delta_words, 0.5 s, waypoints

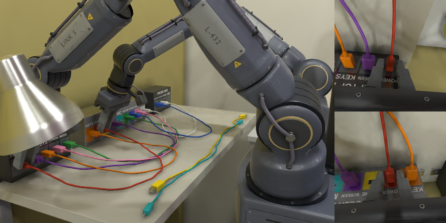R -189 291 963, -38 91 19, -46 0 -89, 22. L -319 291 700, -38 91 19, -44 0 -90, 22. Base. Camera 345, 0 25 97, 100 0 0

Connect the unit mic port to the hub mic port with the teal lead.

R right 114 up 37 away 52 cw 29 L right 65 up 36 near 30 ccw 29 B500500500
